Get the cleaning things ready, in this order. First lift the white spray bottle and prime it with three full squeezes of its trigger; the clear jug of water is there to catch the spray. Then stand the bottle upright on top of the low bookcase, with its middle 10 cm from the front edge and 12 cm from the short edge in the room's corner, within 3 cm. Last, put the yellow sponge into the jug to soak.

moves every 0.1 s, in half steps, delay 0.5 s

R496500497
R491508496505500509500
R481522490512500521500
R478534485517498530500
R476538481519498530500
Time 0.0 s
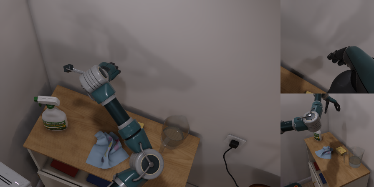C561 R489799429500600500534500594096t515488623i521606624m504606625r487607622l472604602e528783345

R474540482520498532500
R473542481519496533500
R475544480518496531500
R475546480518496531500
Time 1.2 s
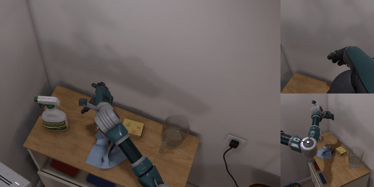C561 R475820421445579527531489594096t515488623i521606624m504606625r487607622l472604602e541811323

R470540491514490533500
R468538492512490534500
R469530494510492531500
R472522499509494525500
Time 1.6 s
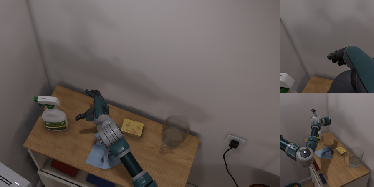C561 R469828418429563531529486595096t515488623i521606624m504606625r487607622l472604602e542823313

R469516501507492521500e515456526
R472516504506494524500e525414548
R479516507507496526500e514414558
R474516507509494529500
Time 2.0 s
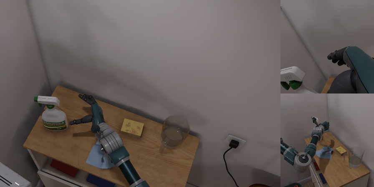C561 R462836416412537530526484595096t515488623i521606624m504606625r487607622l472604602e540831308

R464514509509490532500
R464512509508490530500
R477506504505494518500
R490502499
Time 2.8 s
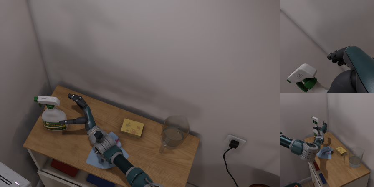C561 R451842419403497522522482596096t515488623i521606624m504606625r487607622l472604602e538822324

hold
R496498497
R494498497
hold
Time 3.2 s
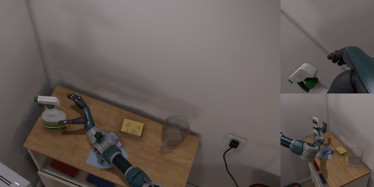C561 R450842419403496522522482596096t515488623i521606624m504606625r487607622l472604602e537822325

hold
R494500501499498498500
R475504512499486498500
R454506524500474500500
R440508524500470500500
R437508519500470500500
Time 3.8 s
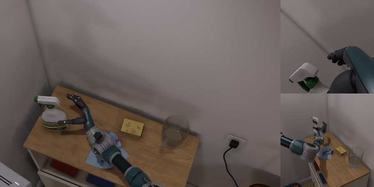C561 R450842419403496522522482596096t515488623i521606624m504606625r487607622l472604602e537823325

R439506509500472500500
R439502502499474498500
R441500496499478498500
R444498494500480500500
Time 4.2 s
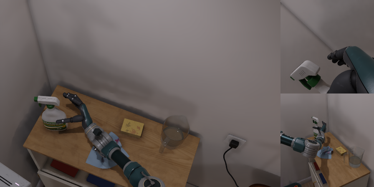C561 R445843421401496513513482598096t515488623i521606624m504606625r487607622l472604602e534820332

R449496492500484500500
R456492490499488498500
R463488491500492500500
R468488492500494500500
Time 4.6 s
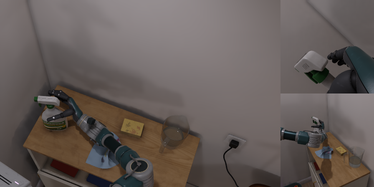C561 R433844423400496492492483598096t515488623i521606624m504606625r487607622l472604602e525815345

R481492495
hold
hold
hold
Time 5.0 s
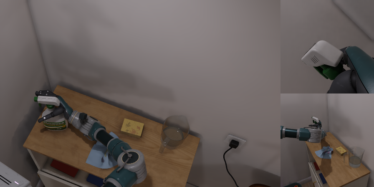C561 R423843421402496479480483597096t515488623i521606624m504606625r487607622l472604602e518813352

hold
Ri501500500r500492501l500499501
Ri502500500m501500500r500462496l502480507
Ri502500500m502500500r502437471l505448498
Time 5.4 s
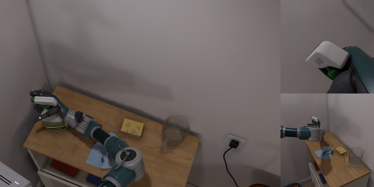C561 R419842420403496477478483596096t515488623i521606624m504606625r487607622l472604602e517813353

Rm502500500r502446450l507437471
Rr502473451l505458452
Rr501495473l502486464
Rr501500489l500501481
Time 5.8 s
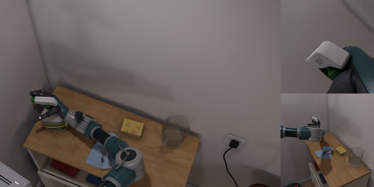C561 R419842420403496477478483596096t515488623i522605624m504606625r488601622l472603603e517813353

Rr501501490
R496496497l500501483
R498478497r500501489l500501482
R501456497498504501500r500501488l500502481
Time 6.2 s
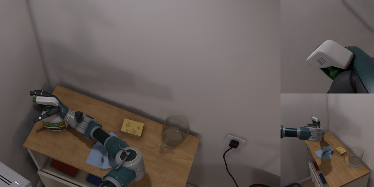C561 R419842420403496477478483596096t515488623i523606624m506606625r489539575l479538576e517813353

R510434492494516494500l500502481
R520432487489524485500r500502488l500502480e557458459
R515456485491516489500e537468472
R503482494496506493500r500502487l500502479
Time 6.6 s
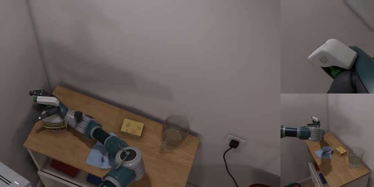C561 R419842420403497477477483596096t515488623i523606624m506606625r490540574l479539575e517812353

Rr500503487
R495496503501500497500l500502479
R496496497r500504486l500502478
Rl500503477
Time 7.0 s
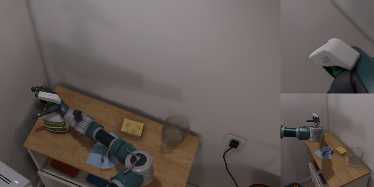C561 R422830419401500488488489599096t515488623i523606624m506606625r490540572l479539573e525807348

R502494495500502496500r500504486l500502477
R525480488494512490500r500504485l500502478
R556466478486522483500l500501477
R583464465484528479500l500502477
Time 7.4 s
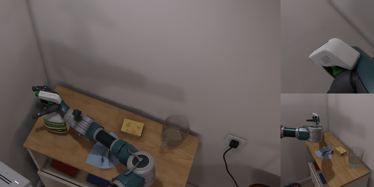C561 R422830419401501489489490599096t515488623i523606624m506606625r490540572l479538573e526806346

R596470458484528479500t500501500r500504485
R601482460485526481500r500504484
R599486463485524481500l499502477
R596492467486522483500t501502501
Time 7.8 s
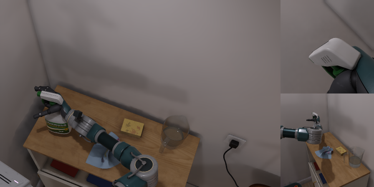C561 R426828418400503495495493600096t515488623i523606624m506606625r490540572l480537573e529806344

R596494467487520484500
R599500468487520484500t499503501r500504483e527428421
R599502468487518484500l499502477e519436423
R600504470487518484500r500503483e512456422
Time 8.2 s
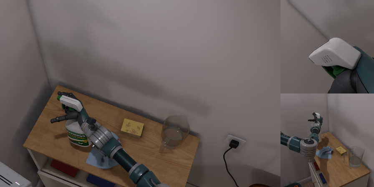C561 R445823412402514512512503599096t516487622i523606624m506606625r490540571l480537572e543811321

R598506471487518484500l499502477e506470425
R601508471485518485500
R602510473485518485500
R602512473484518484500t499500500r500504482
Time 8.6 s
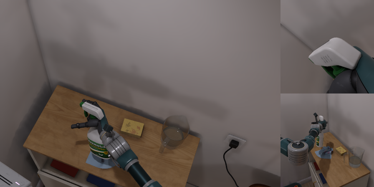C561 R467824406407525525529510595096t516488623i523606624m506606625r490539571l480537572e550802301

R602514473484518484500
R602516473484518484500t499500500
R603516475484518484500l498502478
R604516477484520484500
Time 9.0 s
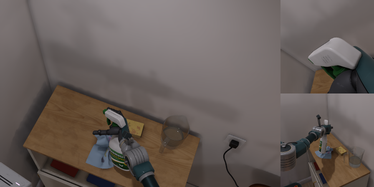C561 R493826399414536536544516589096t515489623i523606624m506606625r490539571l480536572e552796285

R603518475484520484500
R601520476483520482500
R601520476481522483500t501500500
R600520478480524481500r499504482
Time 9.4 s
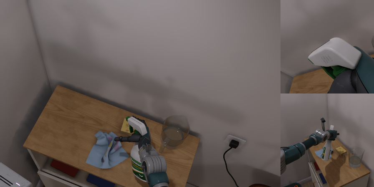C561 R515831394423546544557518580096t515488623i523606624m506606625r490538571l480536572e550795272

R598522479479524479500
R589524483478526478500
R576524485477530479500l499502478
R553520489477530479500t499501500
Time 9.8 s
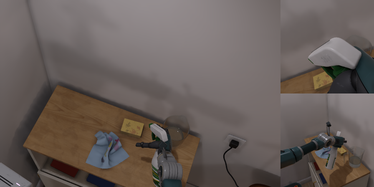C561 R538836390435557550569519570096t514488623i523606624m506606625r490538571l480536572e549795266

R533516493477528479500
R512508498481520483500
hold
hold
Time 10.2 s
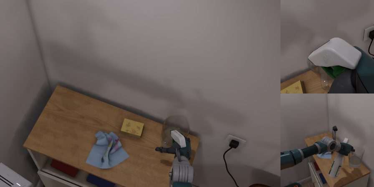C561 R558842386449568553581517556096t516487623i523606624m506606625r490538571l480536572e549795265

Rt500501500
Rt500502500r500504481
Rt500503500
Rt500503500
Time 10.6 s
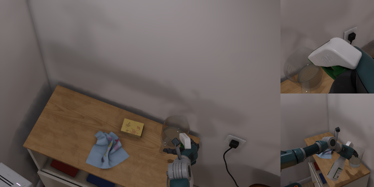C561 R567847385469579553592511537096t515488623i523606624m506606625r490538571l480536572e549795267

Rt501503501
Rt500501500
Rt500496500r500502495l499502491
Rm500497500
Ri497500500m499480498l499502491
Ri495500500m499453483r500502494l499500489
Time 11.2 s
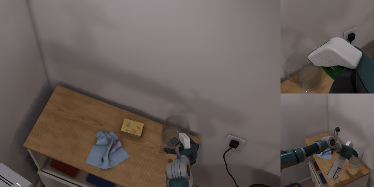C561 R567847385469579553592511537096t515491623i523606624m506606625r490538571l480536572e549795268

Ri493500500m500444459r500501494l499500488
Rm501461454r500501495l499500487
Rm501484467l499500489
Rm501496482r499501494l498502487
Rt499501500i499502499m501498488r499501493l498502484
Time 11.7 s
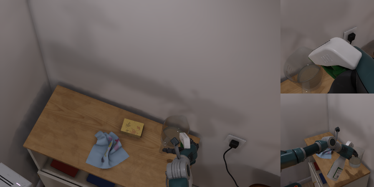C561 R567847385469579553592511537096t515487623i523606624m506604625r490539573l480538574e549795268

Rm501498488l498501484
Rt499502500m501498487r500502492l498501483
Rm501498486r500502491l498502482
Rt500500501i501503499m500498494r500501495l499499490
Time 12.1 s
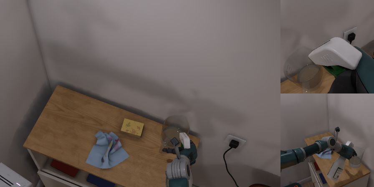C561 R567847385469579553592511537073t516487623i516604624m506546583r491540573l480538574e549795268

Ri503503499m500500504
Ri506503499m499512526l499499492
Ri507503500m499542541r500500494l499500488
Rm500554533r500501495l499500487
Ri503503499m502542515l499499489
Rm502524501l499499488
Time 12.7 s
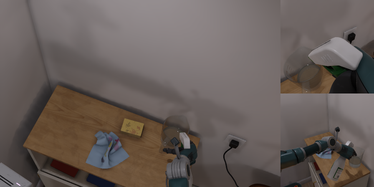C561 R567847385469579553592511537071t515488623i515603625m506545582r490540572l481539573e549795268

Rm501510499r499501494l499500487
Rr499501493l498500485
Rr499501492l498500484
Rl498501483
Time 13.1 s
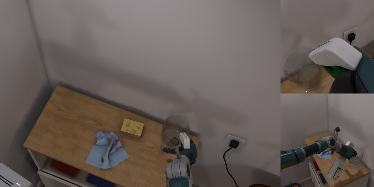C561 R567847385469579553592511537090t515487623i522605625m504581624r490540573l480539574e549795268

Rr500499497l499500488
Ri498500500m499490500
Ri495500500m498466493
Ri493500499m499445471r500499497
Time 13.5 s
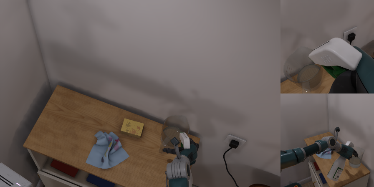C561 R567847385469579553592511537096t515487623i524606624m506606625r490540572l480539573e549795268

Ri494500499m501451457l499499490
Rm501473462
Rm501492479l499499489
Rm501497487r500500496l499500487
Rm501498490r500500495l499500486
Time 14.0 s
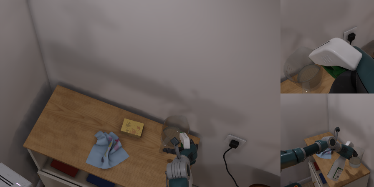C561 R567847385469579553592511537091t515488623i520606624m505582622r490540573l480539573e549795268

Rm501498490r500500494l499500484
Rm501498489r501500494l498501483
Rm500499495r501500498l498500490
Ri501504499m500499499l498501492
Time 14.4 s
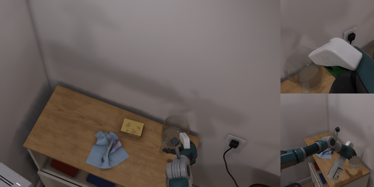C561 R567847385469579553592511537071t515487623i516602625m506545584r490539573l480539574e549795268

Ri503504499m499504514r500499497l498499490
Ri506504500m499526535r500499497l499499492
Ri507502500m500550537r500498496l499500489
Rm501548523r499501494l499499489
Rm501536507l499500487
Rm501517500l498500485
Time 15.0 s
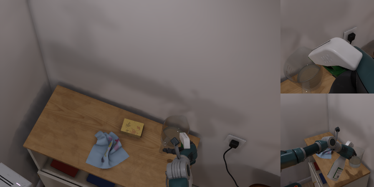C561 R567847385469579553592511537071t515487623i516602625m506545584r491540573l480539574e549795268

Rr500501493l498500484
Rl498501483
Rr500501492l498501482
Rr500501496l499501490
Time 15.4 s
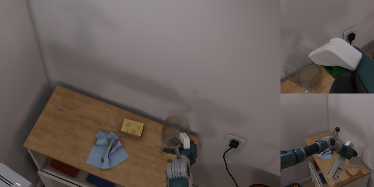C561 R567847385469579553592511537095t515488623i523606624m505589625r490540573l480539574e549795268

Ri499500500m500498500l499499491
Ri497500500m499481498
Ri494500500m498453483
Ri493499500m500444459
Rm501460454l499499487
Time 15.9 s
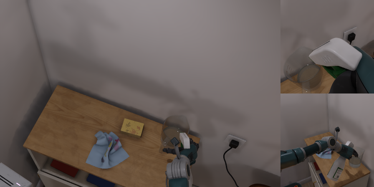C561 R567847385469579553592511537096t515487623i524606624m506606625r490540572l480539573e549795268

Rm502484467
Ri499500500m501495482r500501495l499500486
Rm501498488r500501494l498500485
Rr499501493l498500484
